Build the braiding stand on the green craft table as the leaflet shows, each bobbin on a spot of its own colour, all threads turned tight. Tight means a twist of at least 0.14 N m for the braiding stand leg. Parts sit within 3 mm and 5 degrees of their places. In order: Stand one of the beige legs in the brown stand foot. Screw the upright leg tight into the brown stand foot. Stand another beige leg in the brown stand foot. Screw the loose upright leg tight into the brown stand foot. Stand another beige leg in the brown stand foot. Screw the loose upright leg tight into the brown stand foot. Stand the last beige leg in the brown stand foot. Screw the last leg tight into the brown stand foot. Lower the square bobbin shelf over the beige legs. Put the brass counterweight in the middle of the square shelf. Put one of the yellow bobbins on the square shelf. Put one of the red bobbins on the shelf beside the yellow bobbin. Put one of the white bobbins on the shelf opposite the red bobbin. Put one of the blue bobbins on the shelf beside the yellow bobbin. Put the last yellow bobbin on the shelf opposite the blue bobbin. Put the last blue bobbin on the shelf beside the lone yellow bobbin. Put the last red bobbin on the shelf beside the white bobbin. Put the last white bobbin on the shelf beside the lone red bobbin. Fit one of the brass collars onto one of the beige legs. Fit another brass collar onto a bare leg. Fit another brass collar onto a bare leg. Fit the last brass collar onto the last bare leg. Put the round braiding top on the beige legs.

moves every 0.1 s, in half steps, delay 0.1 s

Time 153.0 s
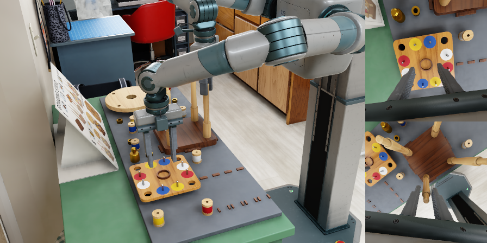C528 R513635547501600500534500594031e490561629 L477665492500600500595500531059e554569469

R502498503500348500500
R501498502498346501500
R500498503498346501500
R502500503499346498500
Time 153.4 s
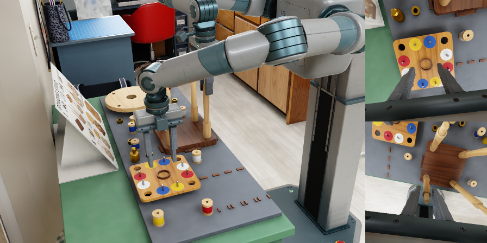C528 R513635547501600500463500593031e488566629 L477665492500600500595500531059e554569469

R501498504500346500500
R502500503499346498500
R501498502497346500500
R501498502497346500500
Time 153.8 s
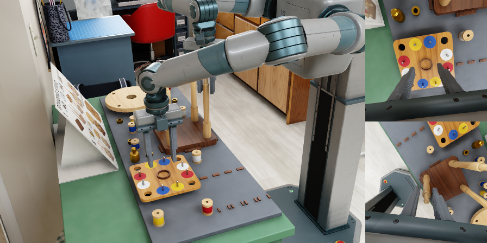C528 R513635548501600500403501524031e488571628 L477665492500600500595500531059e554569469

R501498502498346501500
R502498503500346500500
R502498503500346500500
R502498503500348500500
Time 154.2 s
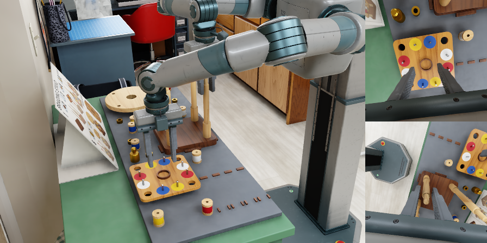C528 R513635547501600500417501444031e487575628 L477665492500600500595500531059e554569469

R500498503500348500500
R501498504500346500500
R502498503499346498500
R502498503499346498500
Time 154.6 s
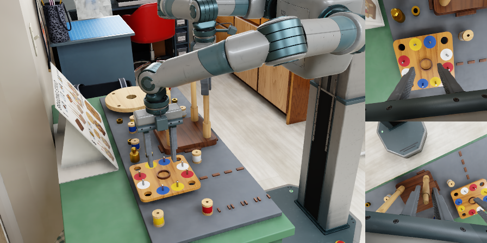C528 R513635547500600501485501401031e487578627 L477665492500600500595500531059e554569469

R501500502497346500500
R500498503498346501500
R501498504498346501500
R502498503500346500500
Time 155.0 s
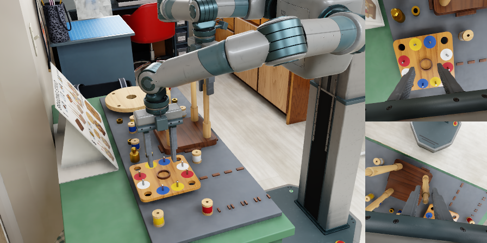C528 R513635547501600500564500423031e487581627 L477665492500600500595500531059e554569469

R502500503500354500469e500508497
R501498502500394500500e500498500
R501498502500448500500e501478502
R504498502500522500500e502464503
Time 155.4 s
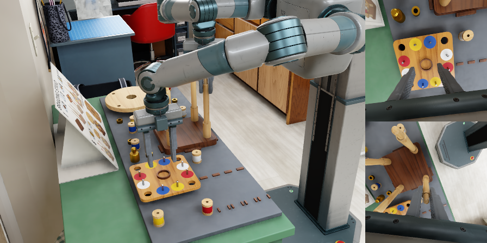C528 R513635548501600500599499483019e487582627 L477665492500600500595500531059e554568469

R504498502500582500500
R504498502500624500500
R504498502500644500500
R504498502500652500500
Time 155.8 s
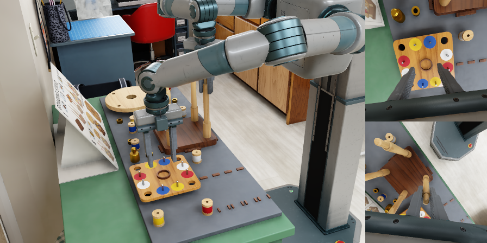C528 R513635548500600500584500446019e487577627 L477665492500600500595500531059e554569469

R504498502500654500500
R504498502500656500500e502478503
R504498502500656500500
R504498502500656500500
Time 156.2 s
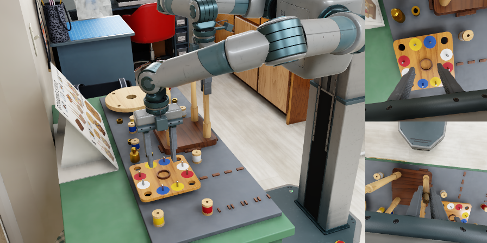C528 R513635548500600500517500402019e487574628 L477665492500600500595500531059e554569469

R504498502502654499500
R504498502502654499500
R502498503502654499500
R502498503502656499500e506472501
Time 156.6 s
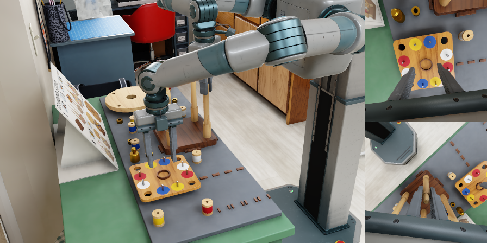C528 R513635547500600500447500415019e488570629 L477665492500600500595500531059e554569469

R504498502502656499500
R502498503502654499500
R504498502503654500500
R504498502502654499500
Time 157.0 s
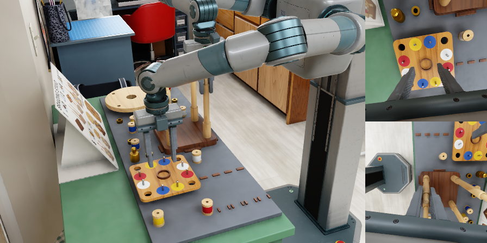C528 R513635547500600500401500483019e489565629 L477665492500600500595500531059e554569469

R504498502502654499500
R505498503502654499500
R505498503502652499500
R504498502502644499500
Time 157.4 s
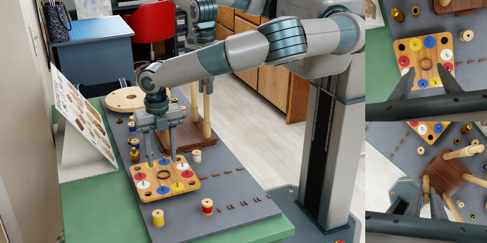C528 R513635547500600500428500570019e490560629 L477665492500600500595500531059e554569469

R504498502502632499500e506484495
R504498502502618499500
R504498502500604500500
R501498502500584500500
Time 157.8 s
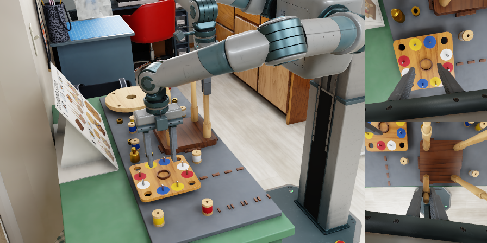C528 R513635548501600500490500600019e491556629 L477665492500600500595500531059e554569469

R501498502500566500500
R501498502500542500500
hold
hold
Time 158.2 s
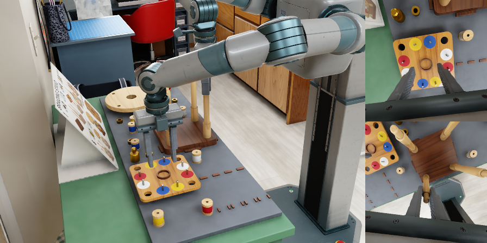C528 R513635547501600500524500597019e492554629 L477665491500600500595500531059e554569469

hold
hold
hold
R501498504500502500517 L503514500
L503532498
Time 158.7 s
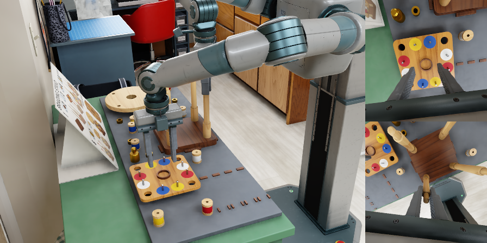C528 R513635547501600500526500597019e492554629 L477665492500600500595500531059e554569469

L503542498500498500500
L502544499
L501542502
L501538502
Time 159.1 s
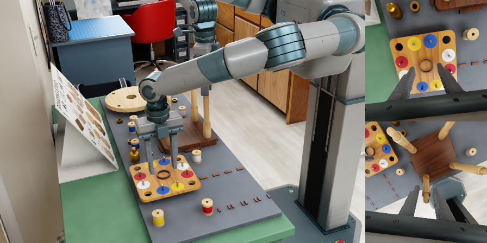C528 R513635547501600500527500596036e492554629 L477672491501600500595499532059e553572469

L502526503
R501498502
hold
hold
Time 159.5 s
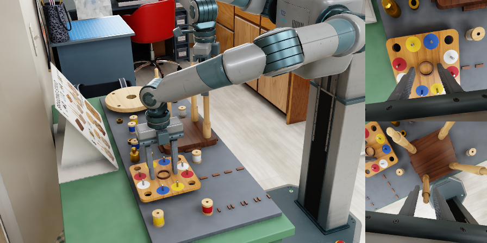C528 R513635548501600500527500596036e492554629 L477676491501600500595500532059e553575469

L501498502500500503460
L501498502498500501460
L501498502500500500460
L501498502500500500490
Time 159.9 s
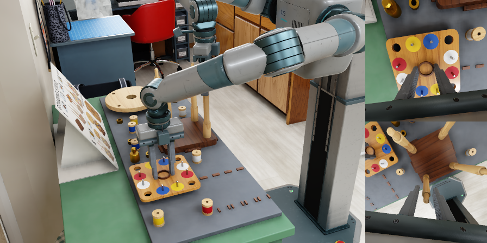C528 R513635547501600500527500596036e492554629 L477676491500600500595500532041e553575469

L501498502500500500490
L501498502500500500490
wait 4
R502474503 L502476503
R502448503 L502454503
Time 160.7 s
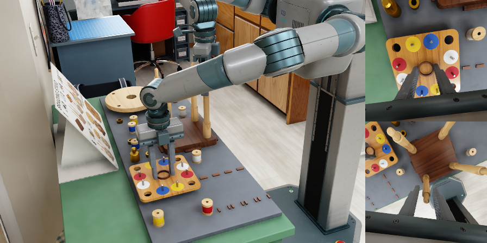C528 R513635547501600500527500596036e492554629 L477676491500600500595500532042e553575469

R501410507 L502424506
R499388518500498500500 L503404510e507452505
R487390548500490500500 L508386519e511440507
R473410582500480500503 L508374527e510436510
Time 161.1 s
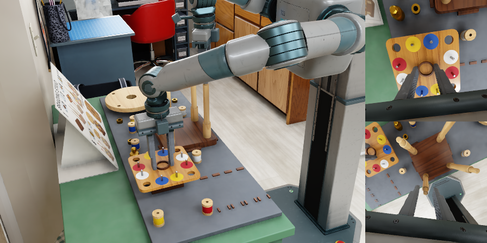C528 R513622548501600500526500597036e494548631 L477666491500600500595500532042e554570468

R458438612500474500500 L508368532500502500500e511436511
R452460630500470500500 L507364535e511434514
R448480638500468500500 L508362537e514432517
R449494639500468500500 L510362535e510436520
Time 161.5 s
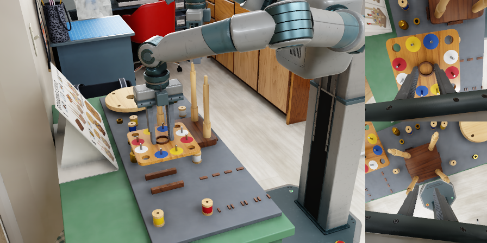C528 R506612565501600500513500599039e492544646 L478646496500600500595500531042e557559469

R451514638501468502500 L513362536e509436524
R452530637501468502503 L512364539e507438528
R451542635501468502500 L514370553500502500500e503438533
R451548635502468499500 L516384569e500442536
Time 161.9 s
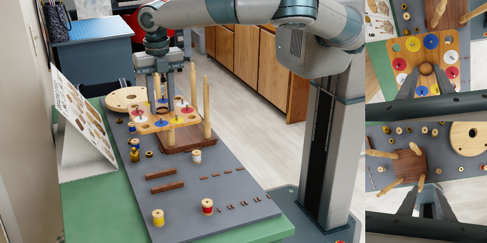C528 R498614586500600500495500600042e490548668 L480624501500600500595500531042e560548472

R450550634502468499500 L522412592e494448541
R451552632500468500500 L528440613
R451552632501468502500 L531468626
R453550631501468502503 L533484632500502500500
